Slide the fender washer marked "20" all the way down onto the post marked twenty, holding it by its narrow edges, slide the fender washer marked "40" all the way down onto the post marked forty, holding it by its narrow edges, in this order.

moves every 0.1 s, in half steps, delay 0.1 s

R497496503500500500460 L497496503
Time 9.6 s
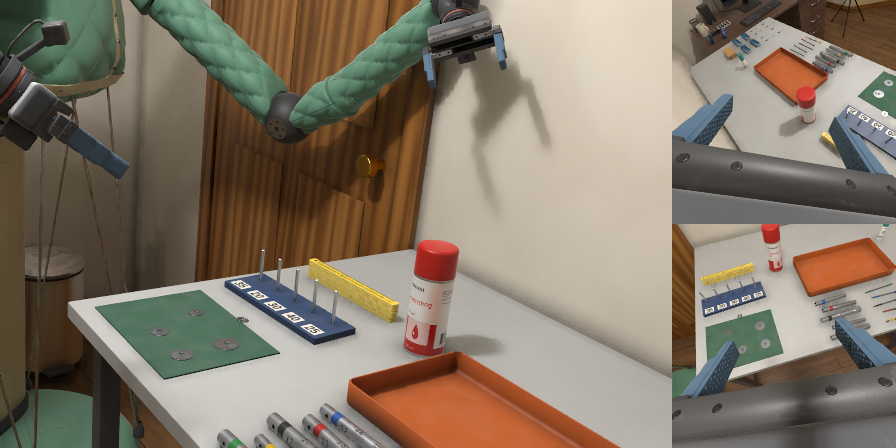C517 R439564491573560532547488413110e304595529 L558539600505551414410539517110e479585714

R504502513499500501460
R512510527497500506460 L497496503
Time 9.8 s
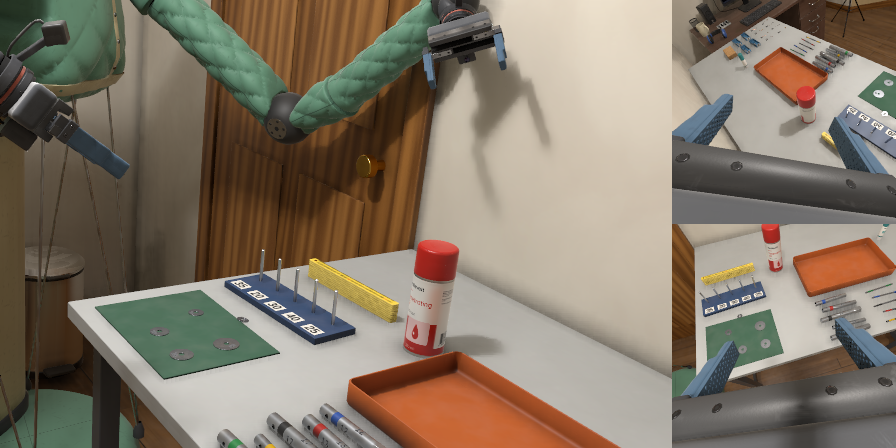C517 R440565493573561531548488413094e304595529 L558538600505551414409539517110e479585714

R524520546494498511460
R533526562492498515460
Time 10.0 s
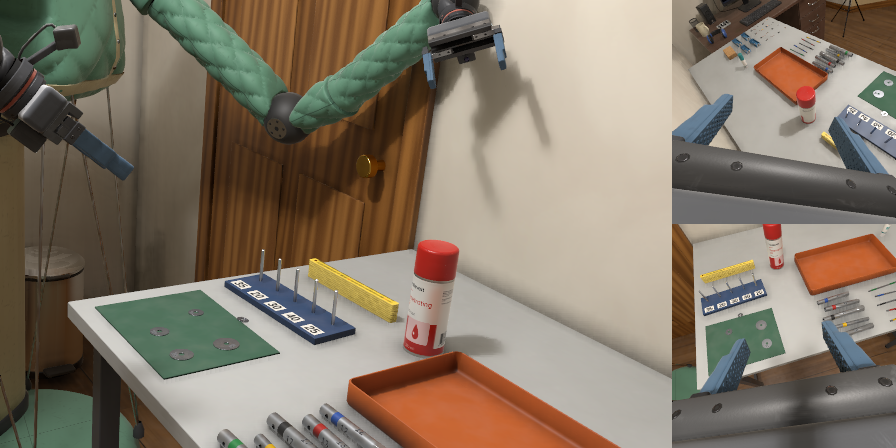C517 R443568498569565530549488413054e304595528 L558539600505551414409539517110e479585714

R540536575491498520465
R543540581491498520500
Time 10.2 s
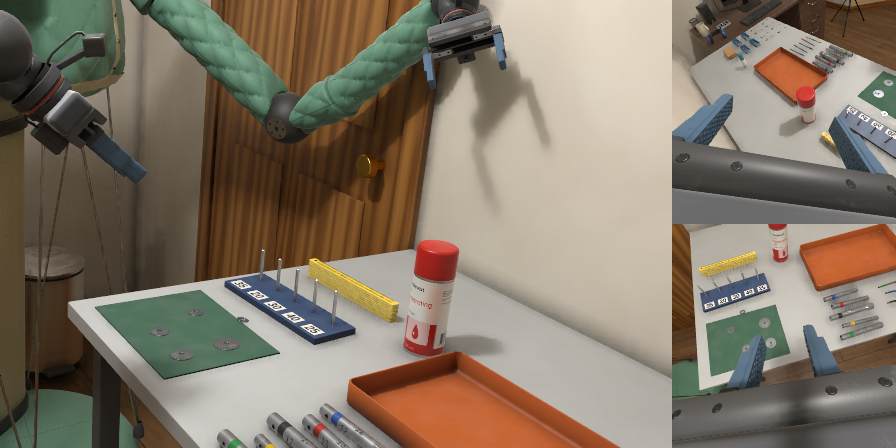C517 R446571504565570529550489414029e305592525 L558539600505551414409539517110e479585714

R543542581491498520500 L498496504
R543544581489496521500
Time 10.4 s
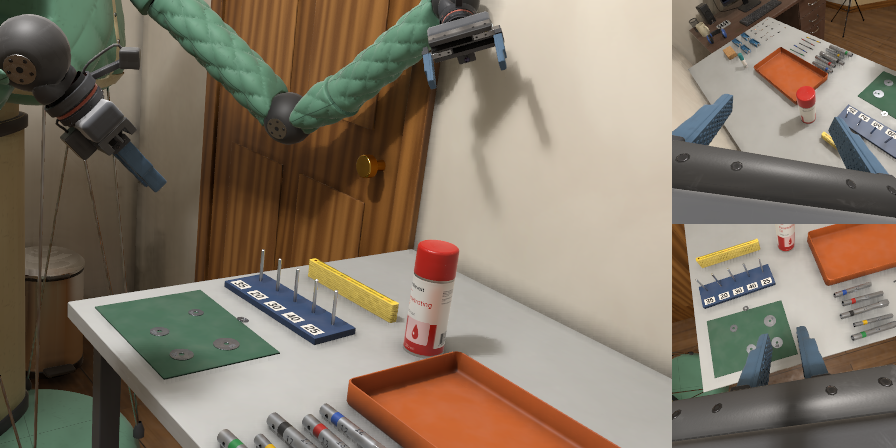C517 R451576512560575527551490415029e307590522 L558539600505551414409539517110e479585714

R543546581489496521500
R543548581489498521500
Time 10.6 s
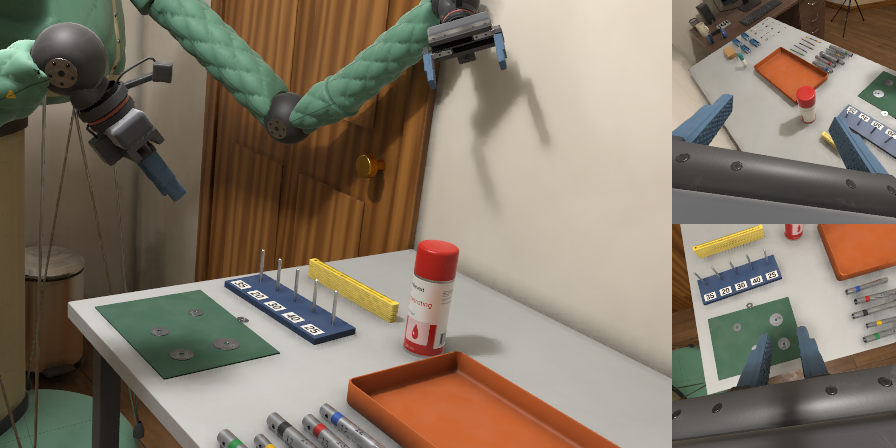C517 R456582520553581525553491416029e311587518 L558539600505551414409539517110e479585714

R541550579491498520500
R540550578491498520500
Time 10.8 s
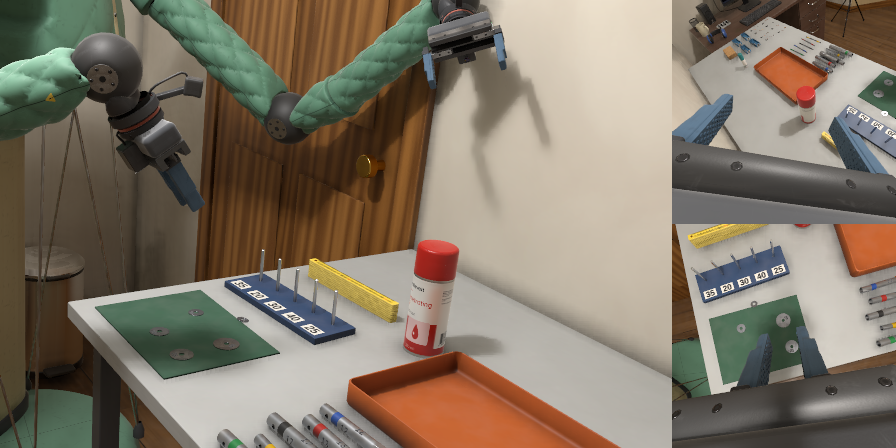C517 R462589530545587522555492417029e317585514 L559539600505551414409539517110e479585714

R539554576491498522500 L497496503
R539558573489498521500
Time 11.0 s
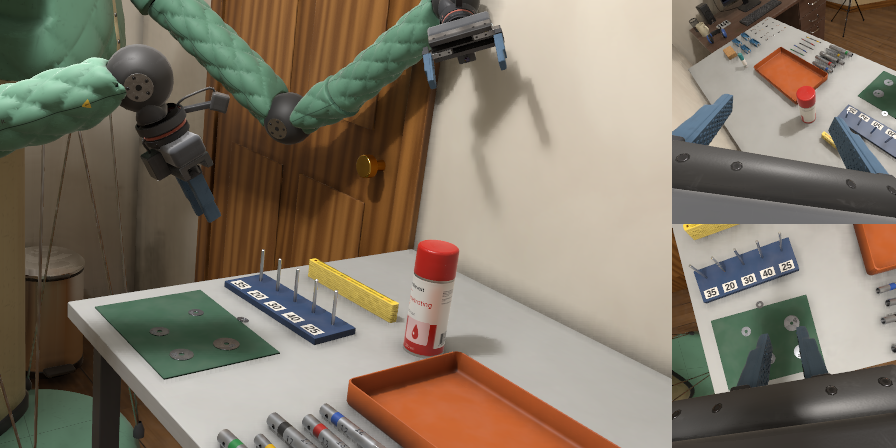C517 R465594536539590519555493417029e325584511 L558539600505551414409539517110e479585714

R538562569491496520500
R536566570491496520500
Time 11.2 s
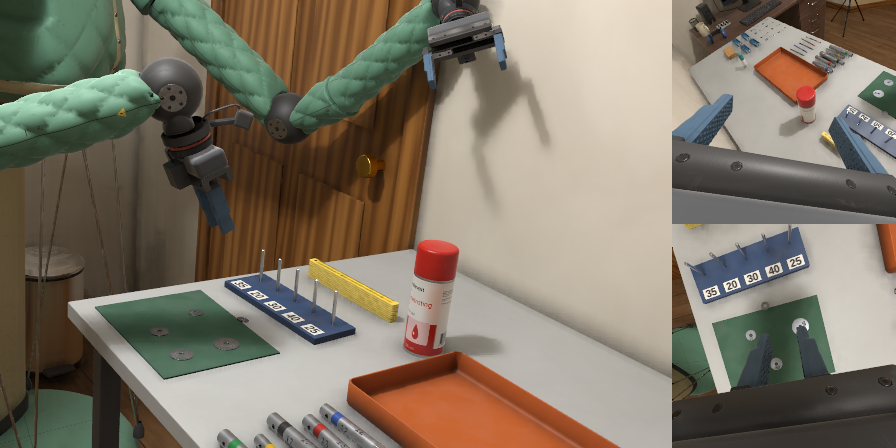C517 R470601544532593516557495418029e333585510 L559539600505551414409539517110e479585714

R532570563491498520500
R531576559489498521500 L497496503
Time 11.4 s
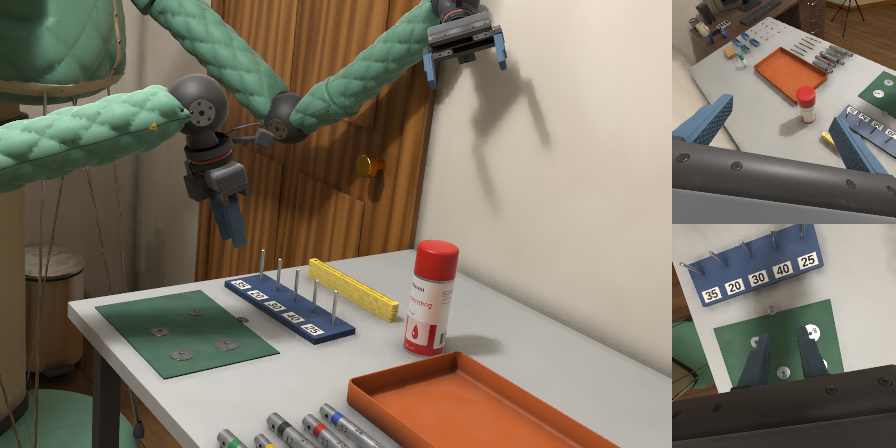C517 R473608550525596513558496418029e341588512 L559539600505551414409539517110e479585714

R524580549489498521500
R519578537492498518500
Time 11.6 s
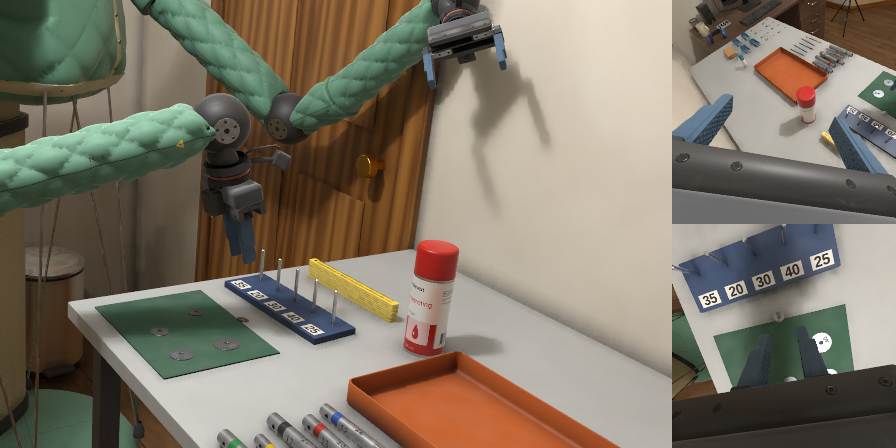C517 R476617555517598510559498419029e349592515 L559539600505551414409539517110e479585714

R509568524494498514500
R504552513494498511500
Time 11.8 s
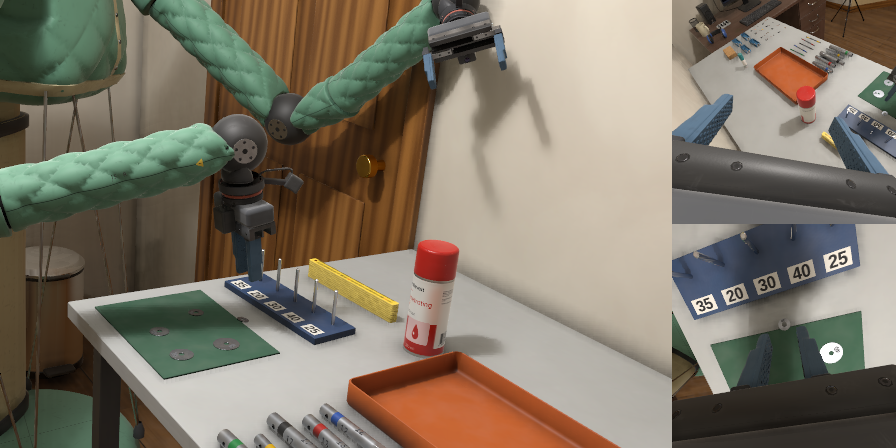C517 R478625558512599508559499419029e353595518 L559539600505551414409539517110e479585714

R500532506496498507500
hold
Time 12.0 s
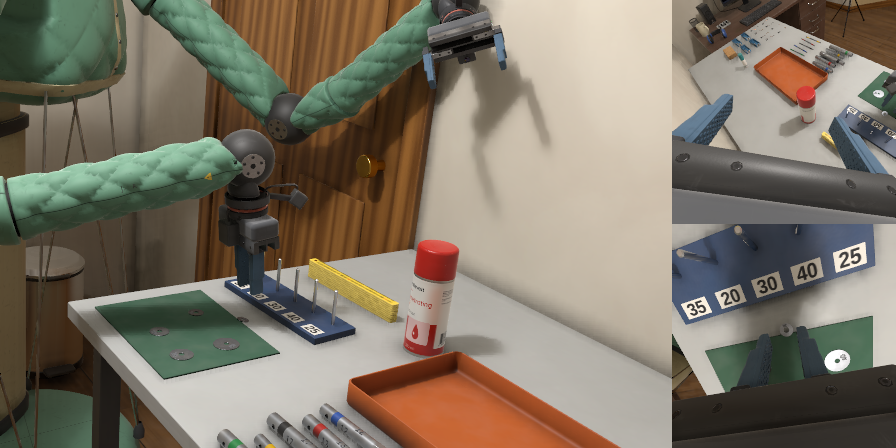C517 R478629559509599506560500420029e354596519 L558539600505551414409539517110e479585714

hold
hold
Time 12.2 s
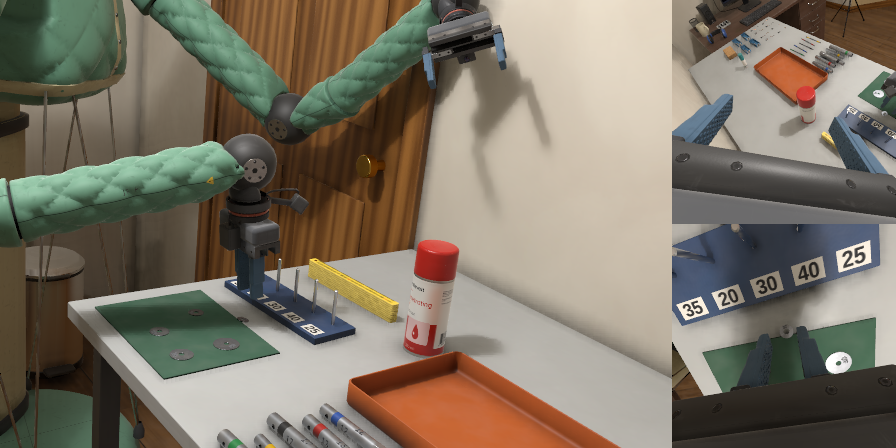C517 R478630559509599506560500420029e354596519 L558539600505551414409539517110e479585714

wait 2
R497494503
hold
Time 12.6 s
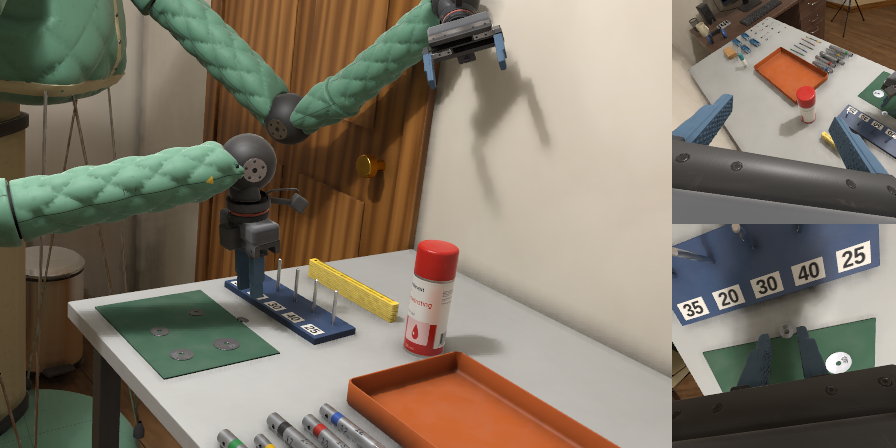C517 R478629559509599506560500420029e354596519 L558539600505551414409539517110e478585714

hold
hold
R497520500499500501500
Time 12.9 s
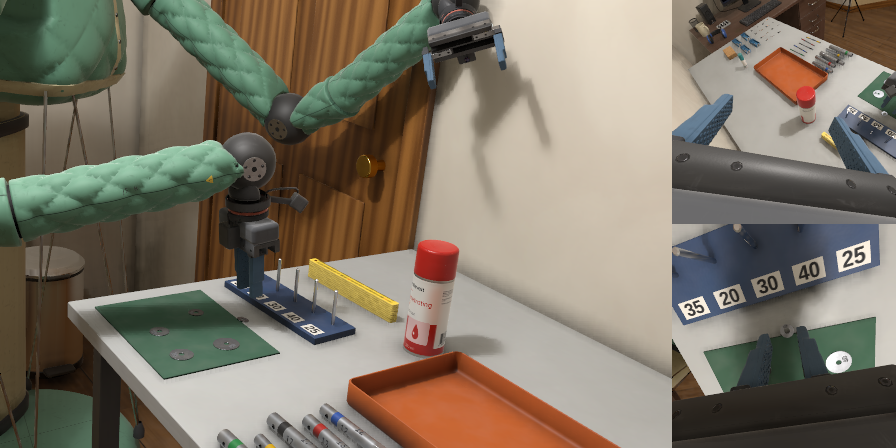C517 R478629559509599506560500420029e354596519 L558539600505551414409539517110e479585714

R497542500
R496550501500502503500e502510511
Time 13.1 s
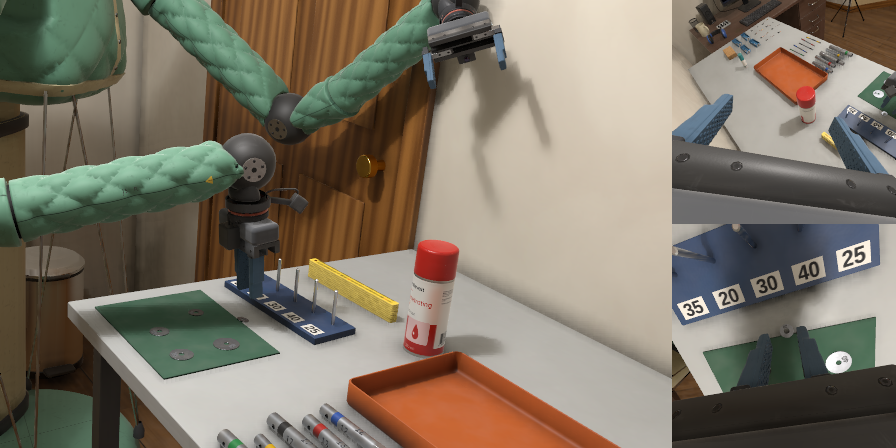C517 R478634558508600506560500420029e353597520 L558539600505551414409539517110e479585714

R496542501
R499528501499500501500
